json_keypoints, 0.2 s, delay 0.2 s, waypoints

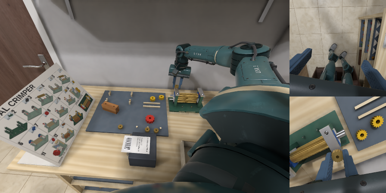R 428 -614 131, 0 0 -100, 86 51 0, 22. L 360 329 298, 0 0 -100, 49 -87 0, 110. Base. Head -42 41. Camera 92 -56 586, 56 -51 -66, -67 -74 0
{"right": {"points": [428.4, -614.3, 250.7, 409.7, -624.9, 130.7, 446.0, -603.0, 130.6]}, "left": {"points": [359.2, 329.2, 418.4, 391.3, 272.4, 298.5, 327.9, 385.9, 298.2]}, "base": [0.0, 0.0, 0.000], "head": [-0.733, 0.715]}

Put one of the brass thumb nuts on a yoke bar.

{"right": {"points": [428.0, -614.6, 248.7, 418.3, -610.3, 128.7, 437.4, -617.6, 128.7]}, "left": {"points": [360.0, 329.5, 418.9, 391.1, 272.3, 299.0, 329.1, 386.5, 298.8]}, "base": [-0.4, -0.1, 0.000], "head": [-0.730, 0.714]}
